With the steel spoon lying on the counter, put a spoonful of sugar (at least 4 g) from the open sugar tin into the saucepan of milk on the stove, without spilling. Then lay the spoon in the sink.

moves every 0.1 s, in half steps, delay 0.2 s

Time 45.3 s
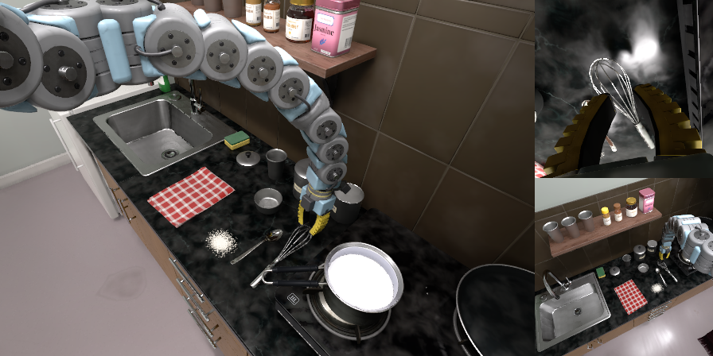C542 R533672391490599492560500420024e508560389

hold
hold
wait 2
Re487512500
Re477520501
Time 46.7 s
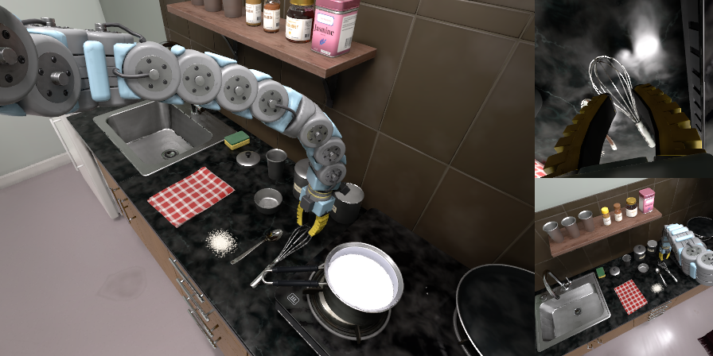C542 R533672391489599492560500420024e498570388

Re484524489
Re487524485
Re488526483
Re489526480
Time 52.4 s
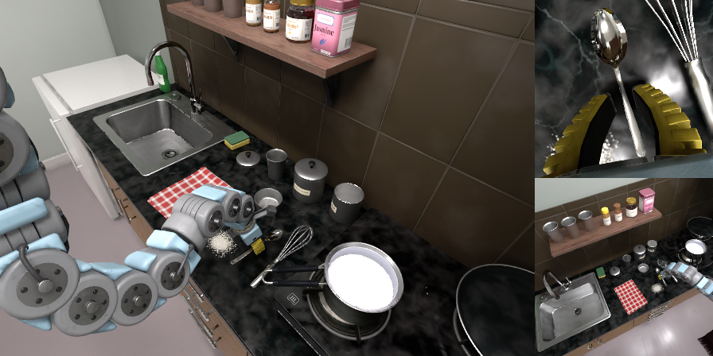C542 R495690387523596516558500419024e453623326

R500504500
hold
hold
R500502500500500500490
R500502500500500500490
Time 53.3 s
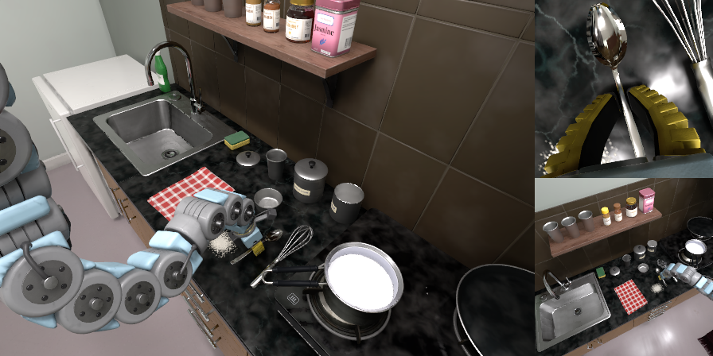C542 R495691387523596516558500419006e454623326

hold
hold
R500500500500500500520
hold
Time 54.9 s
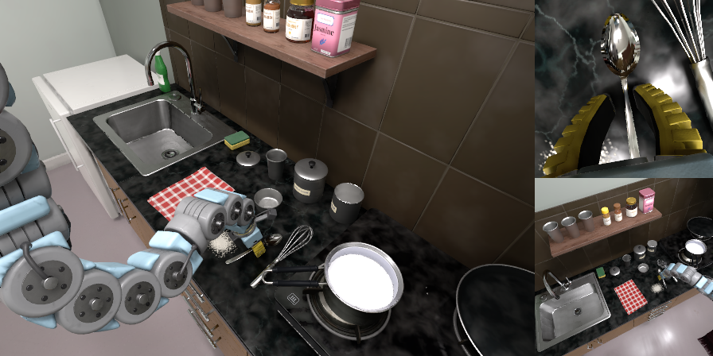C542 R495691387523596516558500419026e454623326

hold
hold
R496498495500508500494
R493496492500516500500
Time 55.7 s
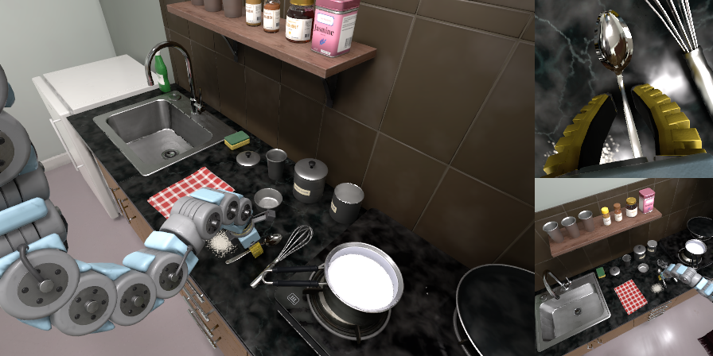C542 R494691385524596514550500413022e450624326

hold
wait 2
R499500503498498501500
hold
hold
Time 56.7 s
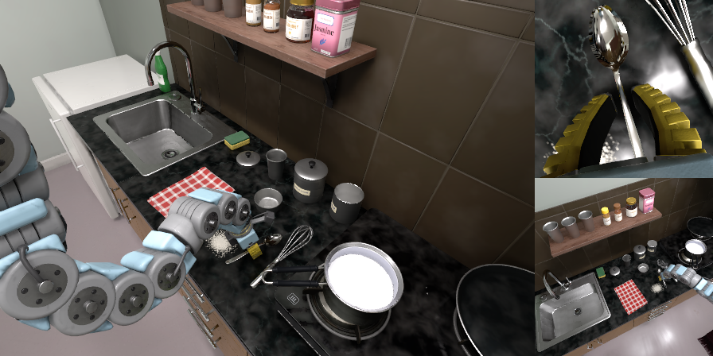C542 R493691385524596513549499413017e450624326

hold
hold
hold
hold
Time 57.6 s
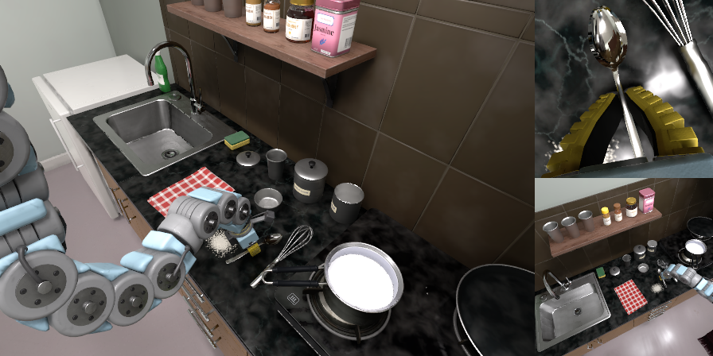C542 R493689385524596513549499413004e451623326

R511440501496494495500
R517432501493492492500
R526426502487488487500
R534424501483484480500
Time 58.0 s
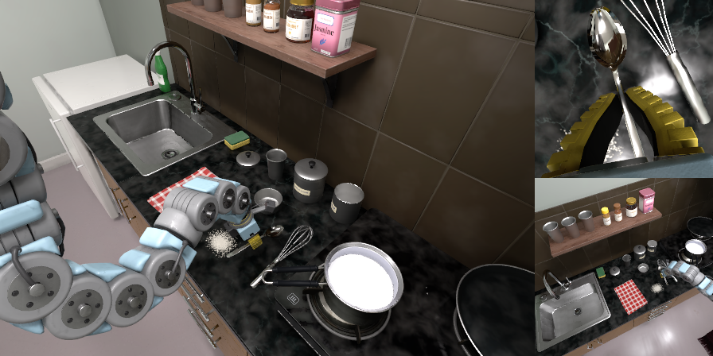C542 R495677384527595512552496415004e452619326

R542424499482482476500
R542422499480480477500e542456512
R545422502480480477500
R546422500479480475500
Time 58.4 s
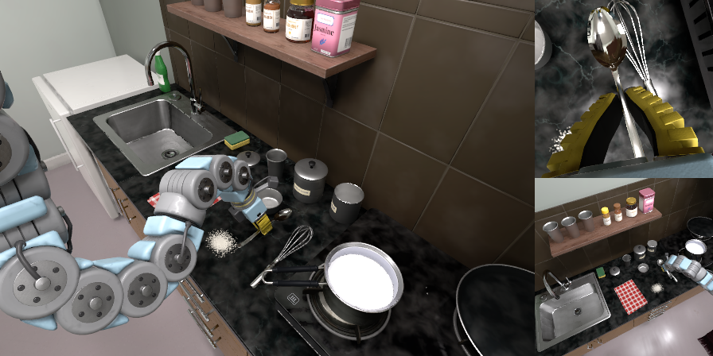C542 R503660384541591505561476425004e460610328

R544420500481480475500
R542422499481480475500
R535438499483484480500
R528452501486488483500
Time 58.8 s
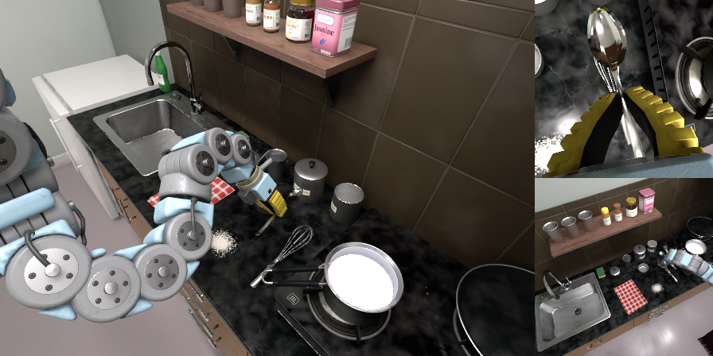C542 R513643384557582500565455439004e467601329

R526456502489488485500e508486506
R522458503491488486500e475524519
R520464502492490488500e450550533
R516470497491494490500e452542533
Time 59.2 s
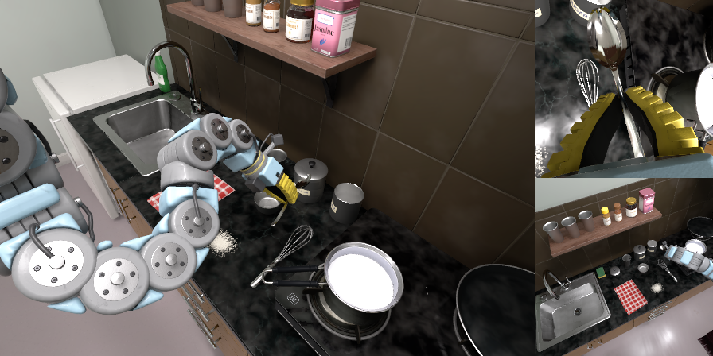C542 R518633385565576499565443450004e467600332

R515472495492494490500e467526528
R516470499492494490500e473518521
R518466498492492488500e475516525
R528448501486486482500e469516533
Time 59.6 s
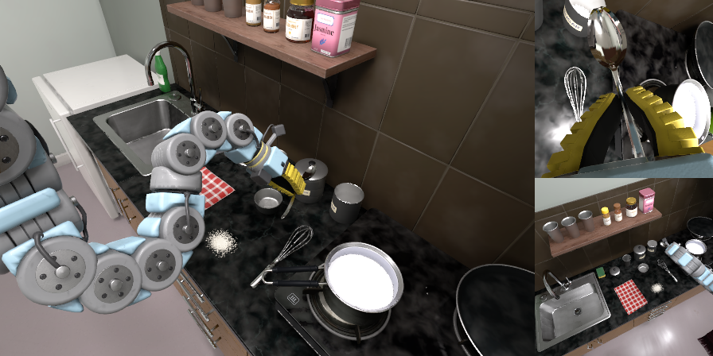C542 R522626384570571498564436457004e459606338

R535432499482482476500e467514542
R542422499481480475500e468510544
R542422499481480475500e471506545
R536430501484482476500e474502542
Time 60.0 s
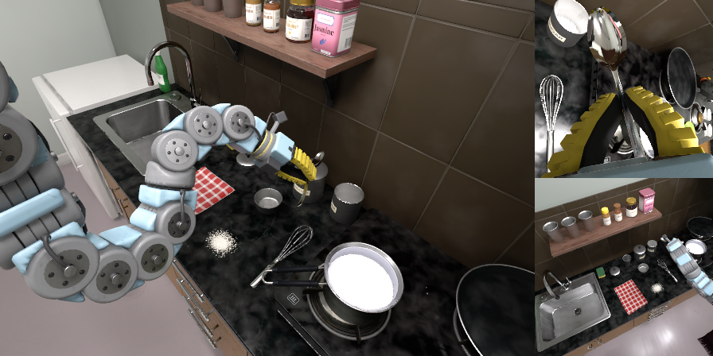C542 R529612384580560500558423474004e453609347

R530444501487486479500e476498537
R521460499491490484500e482498527
R513476500493494492500e487498517
R506488500e494500508
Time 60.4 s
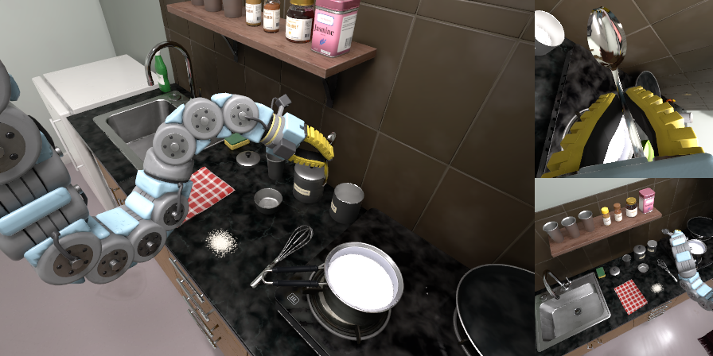C542 R536600384587549504549413488004e448608355

R502496499499500498500e498502501
Re497502499
hold
R501502502
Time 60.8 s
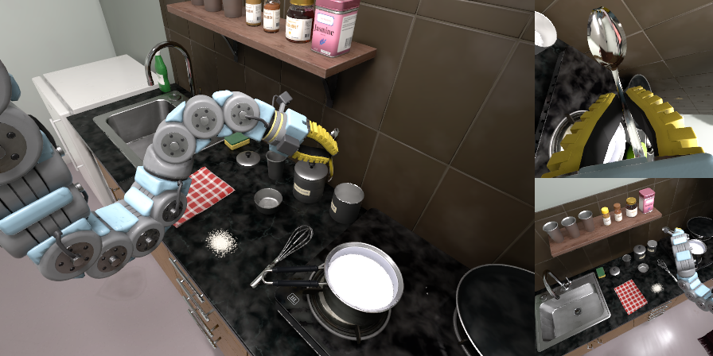C542 R536598384588547504547412490004e447608357

R500508500e499508498
R500518500e499518498
R500530500e500530500
R500540500e497540499
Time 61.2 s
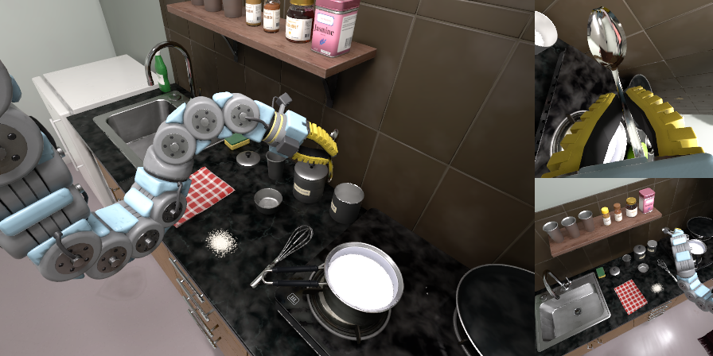C542 R537600384588547504547412490004e447610356

R500550500e495546497
R500548500e497546497
R500544500e497544497
R500538500e500540500
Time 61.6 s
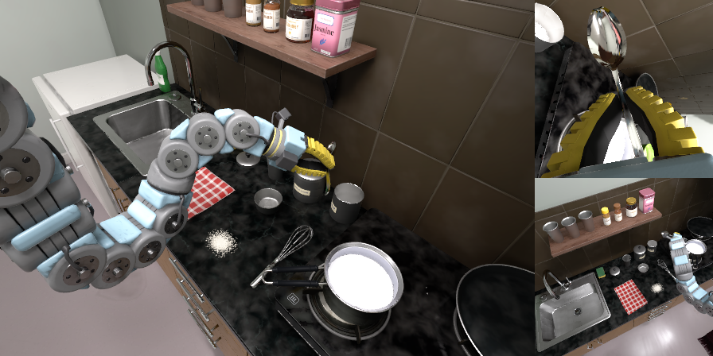C542 R537611384588547504547412490004e447620356

R500536500e500540500
R500538500e500540500
R500540500e499540498
R500538500e500540500
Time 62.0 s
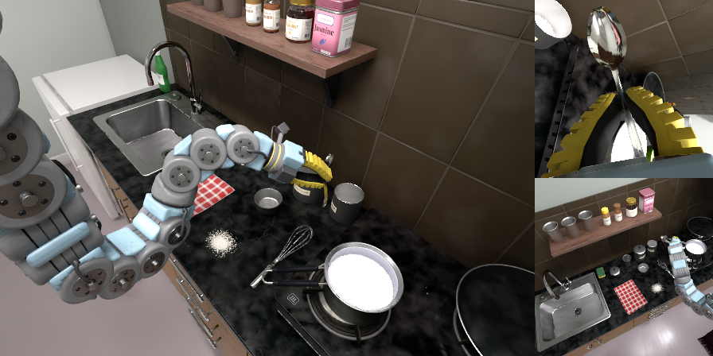C542 R537620384588547504547412490004e447629356

R500540500e500542500
R501542502e498544501
R500542500e498542501
R500540500e499540498
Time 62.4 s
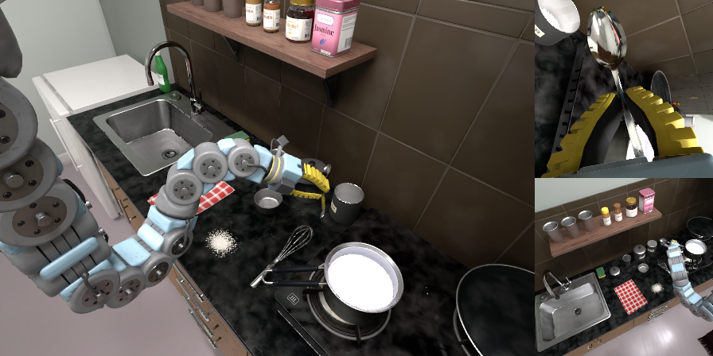C542 R537629384588547504547412490004e447638356

R500538500e499538498
R500536500e500538500
R500530500e503536503
R500520500e506528504
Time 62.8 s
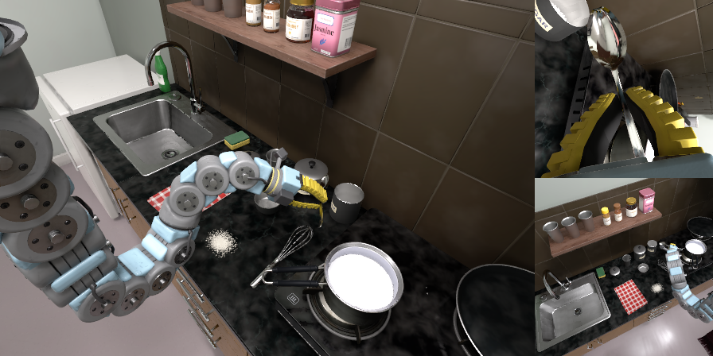C542 R537637384588547504547412490004e447646356

hold
hold
hold
hold
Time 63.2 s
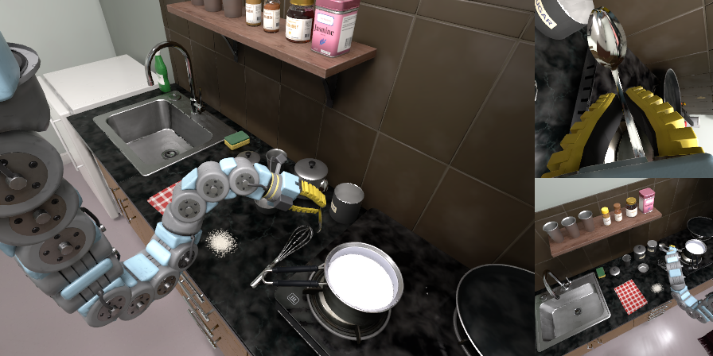C542 R537640384588547504547412490004e448650357

R500502500
hold
R503500503496498501500
R509498508492494501500
R518494515486492502500
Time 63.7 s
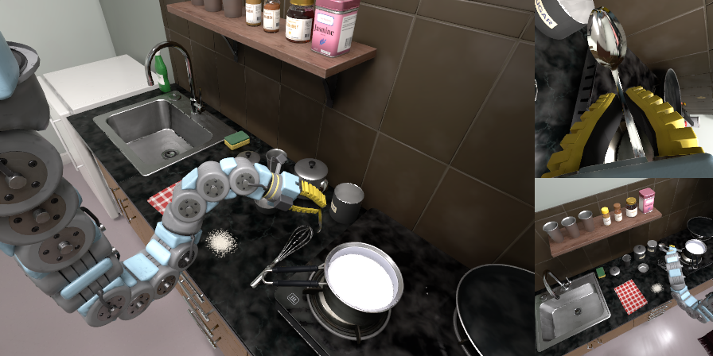C542 R537640384588547504548412492004e448650357

R524492522478488503500
R533490529472484505500e544482526
R535490531468484506500e538478540
R534490533468482506500e540476538
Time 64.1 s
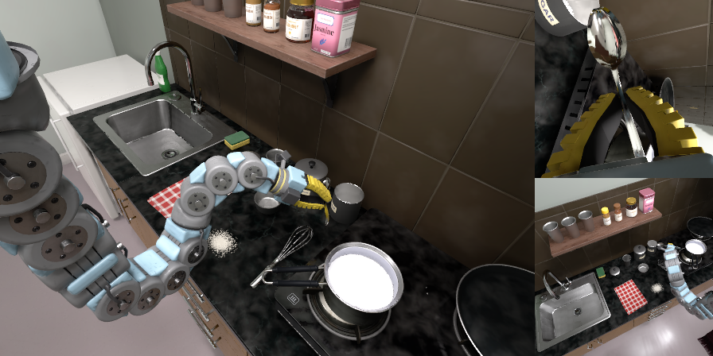C542 R542638388586550504550414510004e456647360

R534490533468482506500e547476527
R535490531468482504500e549474522
R536488532468482504500
R534490533466482507500
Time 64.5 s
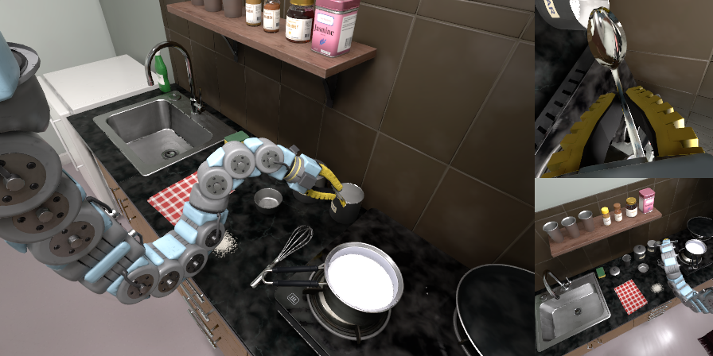C542 R550636396584554502550422537004e466641367

R534490533468482506500
R536492532468482506500
R533496529468482506500
R531498530468482504500
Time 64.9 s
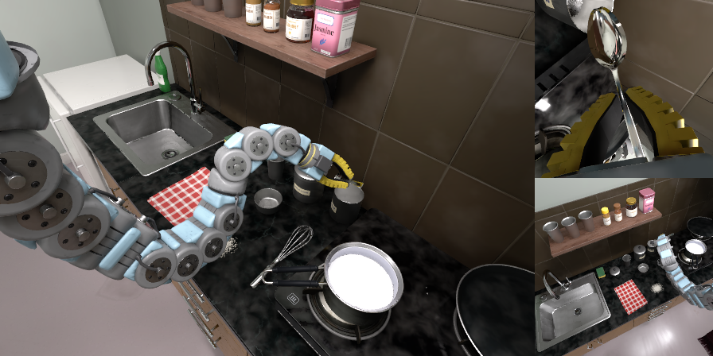C542 R558635403581558498547437562004e476634373

R531506530468482504500
R528510529468482504500
R530512528466482507500
R528512529468482506500
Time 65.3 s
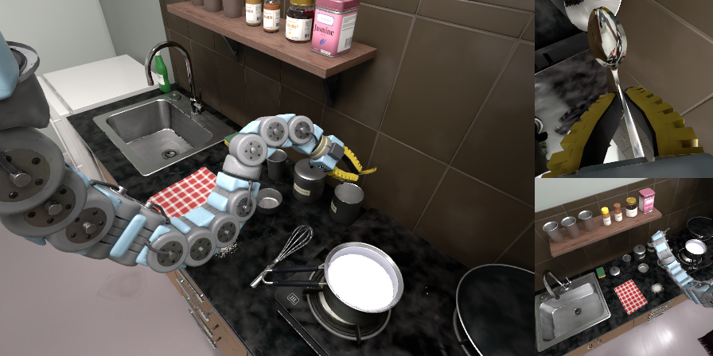C542 R565635409579560494539457581004e483629378

R528514529468482504500
R529512531468480504500
R529512531468480506500
R525512525470484506500
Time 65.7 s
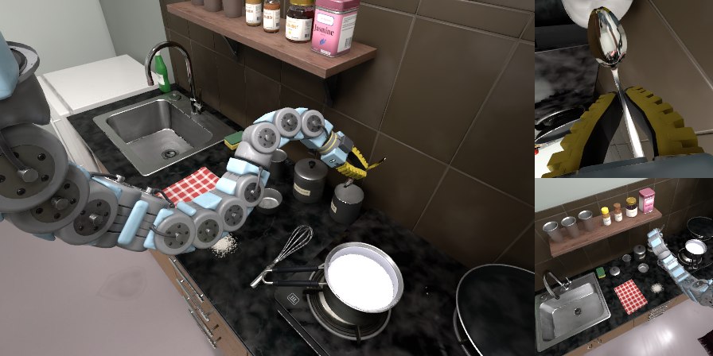C542 R572638416578562489529481594004e488624385

R520508523475486502500
R514508518482488502500
R509508510486492502500
R506500506
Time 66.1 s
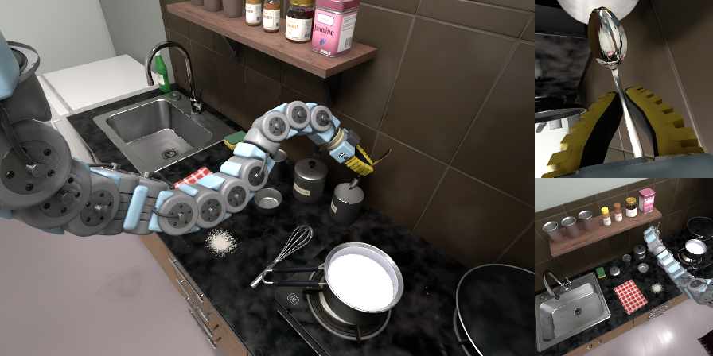C542 R577640420577562484519501598004e489620392

R501500504
hold
hold
R499526496499502496500
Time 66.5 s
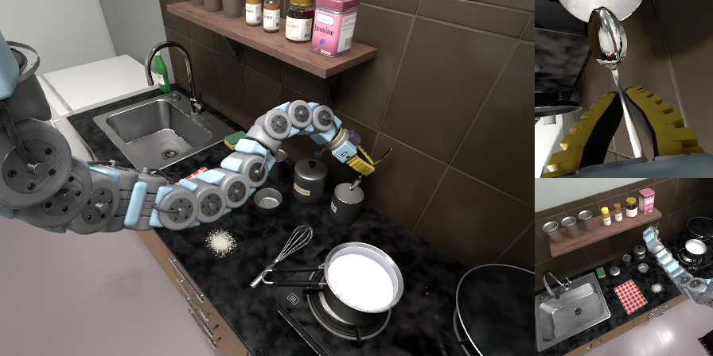C542 R578641421577562484517504598004e489619393

R498554494498504492500
R492574494496504489500
R491578497496500489500
R493578498496500493500
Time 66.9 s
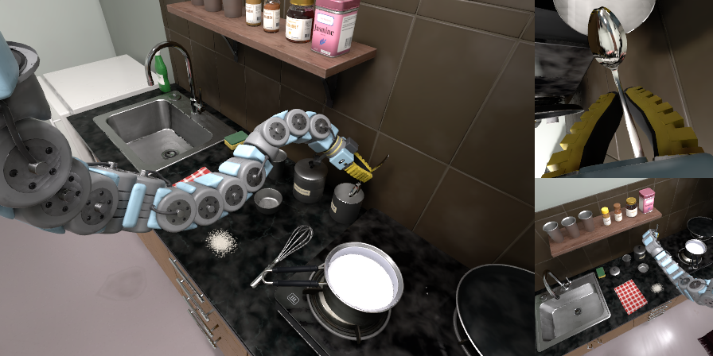C542 R577650420580558481520504598004e486625393

R497572499496500495500
R499552504497498497500
R497538503497500503500
R497520503501500510500
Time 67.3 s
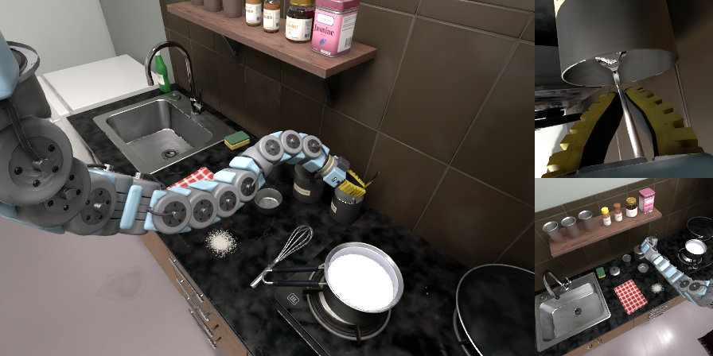C542 R577665420582554479520507598004e482633393

R497510503503500516500
R494510500505502522500
R491510505508502525500
R492510507513502525500
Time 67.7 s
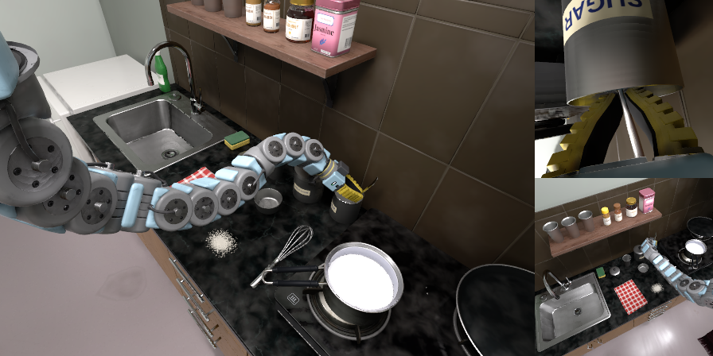C542 R576669420576562480520507598004e485630394

R496508506513502521500
R508494506511500503500
R516484505505500484500
R511484503503500476500
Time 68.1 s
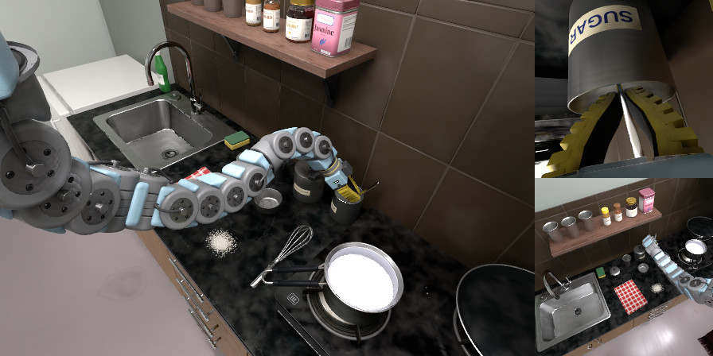C542 R575670422567572485520501598004e489627393

R506484504501500477500
R504488501501500479500
R503492503502500480500
R499504503501500485500
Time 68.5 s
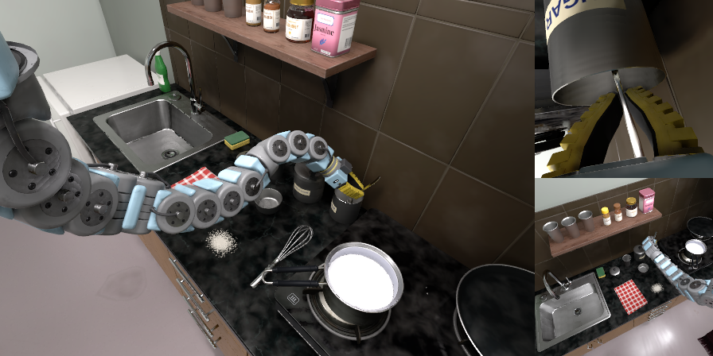C542 R577666422579560486520496598004e485631392

R497512503503500491500
R494512502503500503500
R494510502503498516500
R494508502504498524500
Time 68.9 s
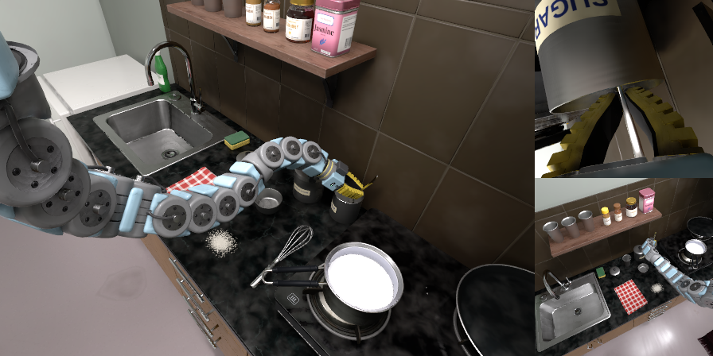C542 R577668423582556487520493598004e483634391

R491510499504498530500
R493512498500498534500
R494512496497500535500
R496506499498500526500
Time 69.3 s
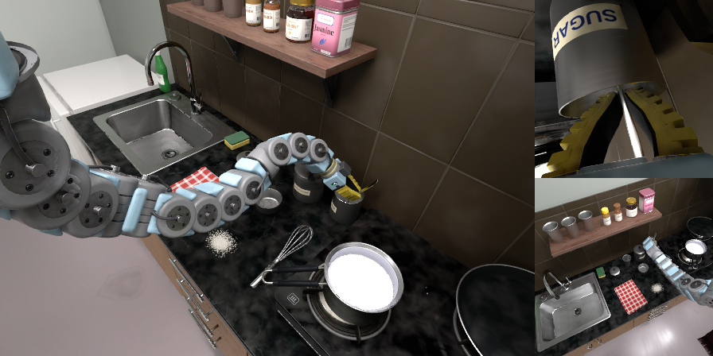C542 R575671423569572489520496598004e488629391

R498498501501500515500
R499496496502500508500
R503492495504502507500
R506488494508508510500
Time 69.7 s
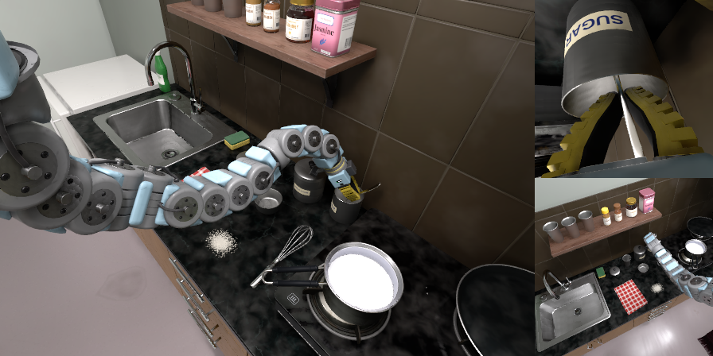C542 R575671422559580490520498598004e493624392

R511482494511514513500
R511482490513520515500
R511484488515526514500
R506490485513530513500
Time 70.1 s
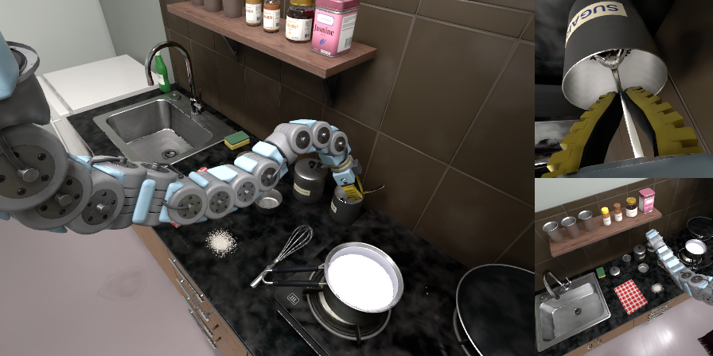C542 R576668421550586491530493595004e498618393

R504492486512532511500
R502492487509534510500
R499496484509534510500e520476504
R498496486509534508500
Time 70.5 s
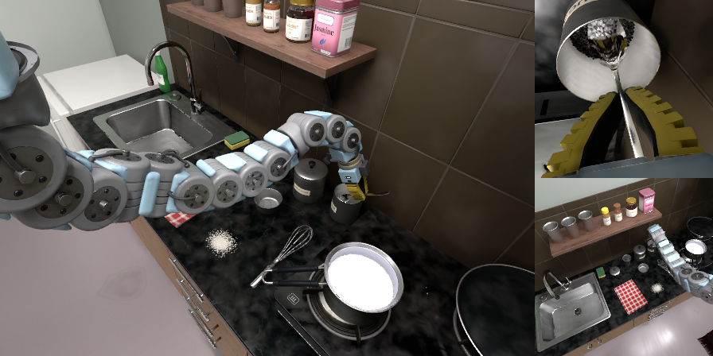C542 R577666418540591488553488584004e503610394

R499498484507534508500
R494496489509534510500
R493498485510534511500
R493502484512532511500
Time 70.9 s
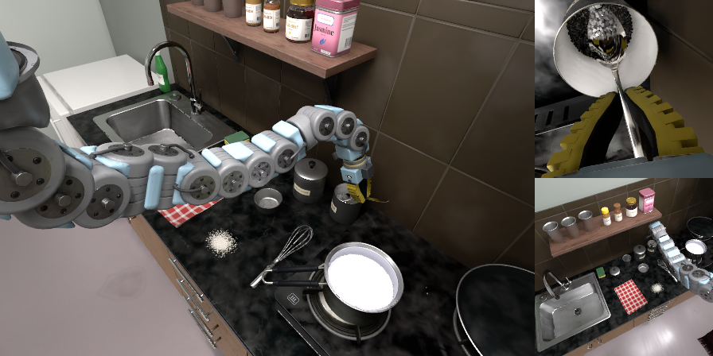C542 R577665415531594485573487567004e507605395

R494500487514530512500
R491504484517530513500
R493502485519528513500
R491504486519526513500
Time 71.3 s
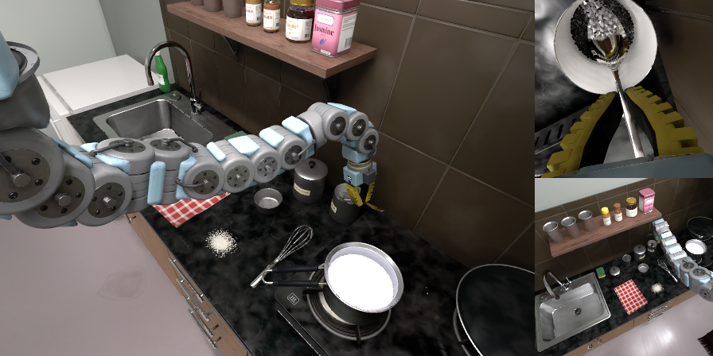C542 R575666411519598489588488546004e512601391

R491504490519526513500
R492500490521522514500e516488465
R494494489524518515500e516476465
R495482491522514516500e517464474
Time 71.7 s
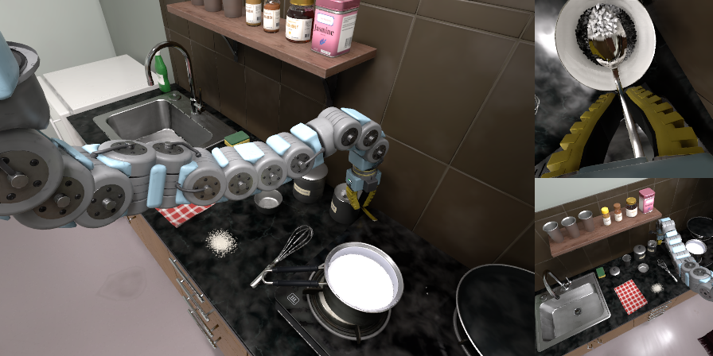C542 R573666409509600501596491527004e516600384

R496472495515508514500e517462482
R499470498506504511500e516458497
R501476497500502506500e511460509
R500484500e503474510
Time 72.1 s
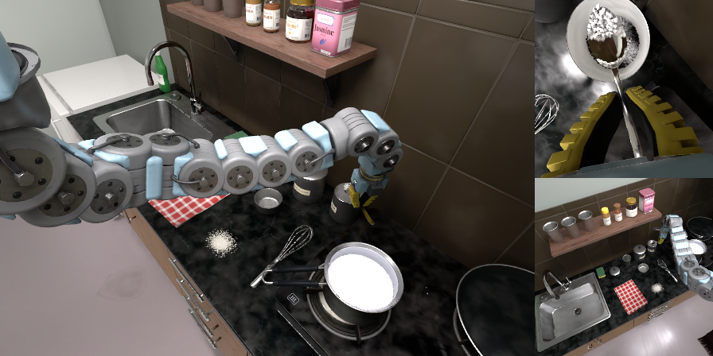C542 R572662407499599513598498518004e519593380

Re502492506
hold
hold
hold
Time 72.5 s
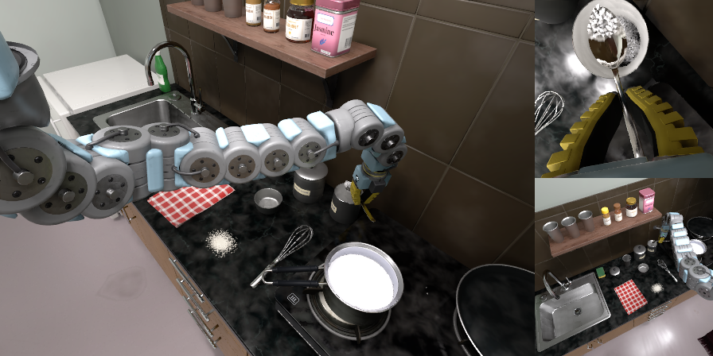C542 R572660407498599512598499518004e520589381

hold
R500494494501498502500e503492497
R501488483501494502500e503480495
R501480470503490501500e501472489
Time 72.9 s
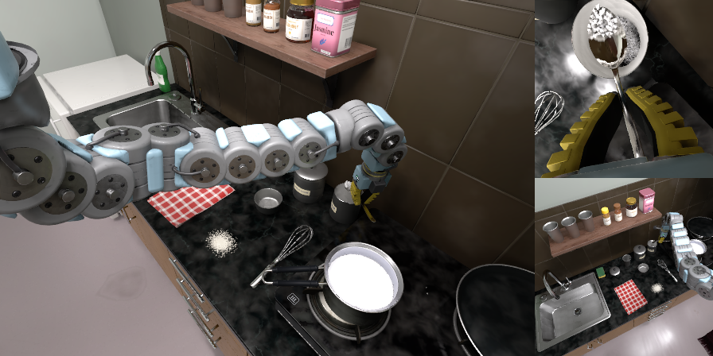C542 R572659406498599512598500519004e520589380

R501470458503488501500e501460485
R502462447503484501500e504452480
R502460441503480501500e505448475
R502460434503480503500e512442471
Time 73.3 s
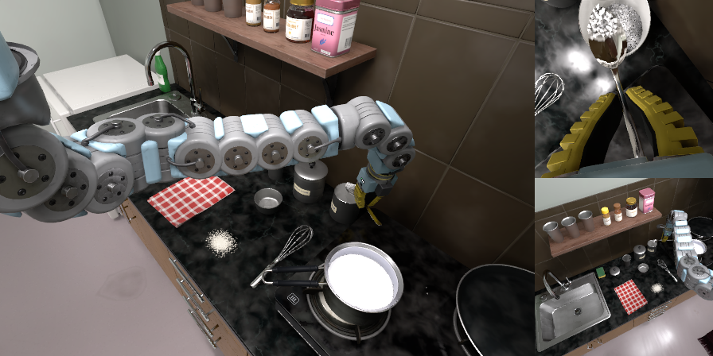C542 R572653397496599514596500528004e520581377

R500456435501480504500e514436466
R503454438501480504500e516448465
R499458439503480503500e508472461
R502458436503480501500
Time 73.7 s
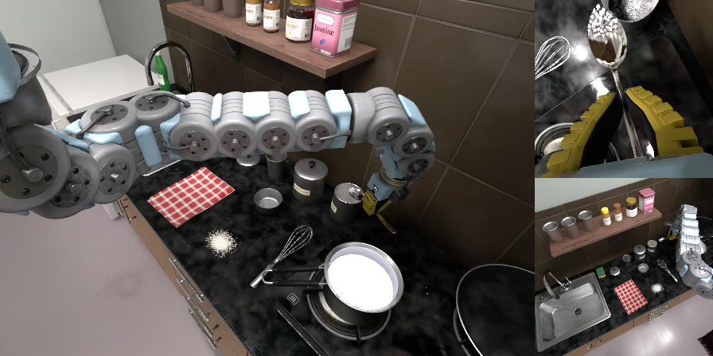C542 R572644384492598516591501543004e522569370

R498460437503480503500
R500464437501480504500
R500472435501478504500
R501480432501478502500
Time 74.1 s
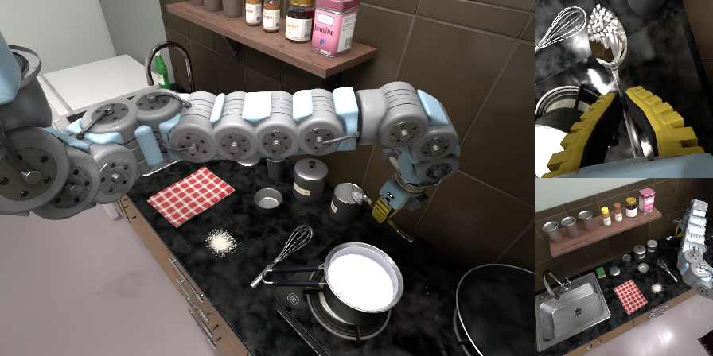C542 R572635370489598517583500556004e523566361

R502488430500478500500
R500494430500478500500
R502494430500478500500
R500494430498478501500
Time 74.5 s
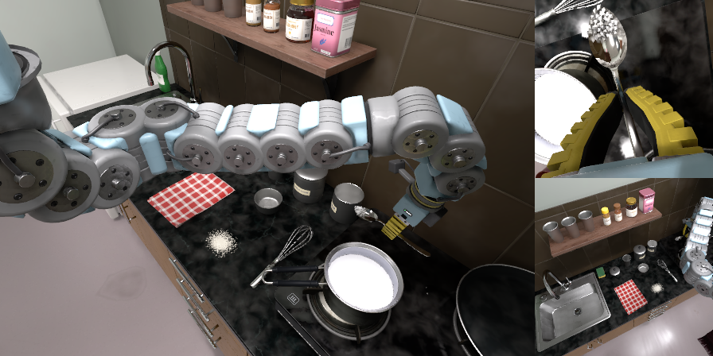C542 R573632354486598515572500569004e525567352

R499498431498478501500
R499498431500478500500
R500496430497478499500
R500492441493480498500
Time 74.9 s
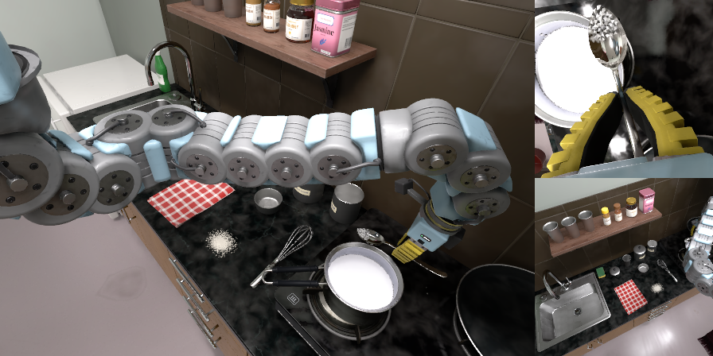C542 R573631339484598512560500580004e528566343

R500490454488484496500
R498490469481490494500
R496490482474494492500
R497486497467496490500
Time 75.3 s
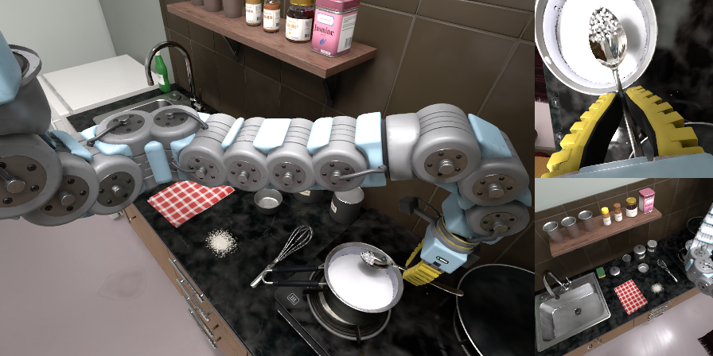C542 R572629328486599502550505587004e527566342

R499482503465500488500e467470580
R499482511463500489500
R499480515460500486500
R492488509464502487500
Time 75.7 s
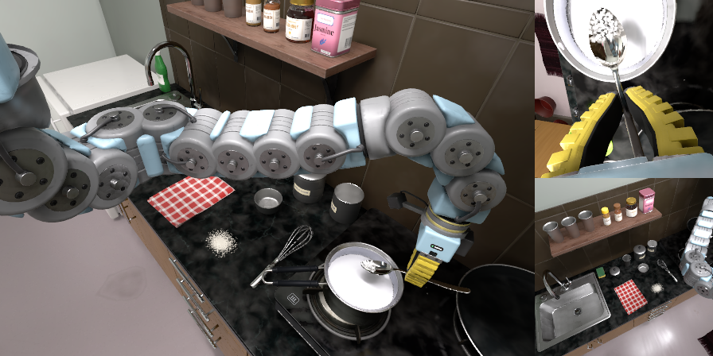C542 R573626328494597478550522584004e521565356

R496488508469500489500e474554536
R497488509470500491500e479552532
R495490510469502489500e479542538
R496490514467502488500e471536547
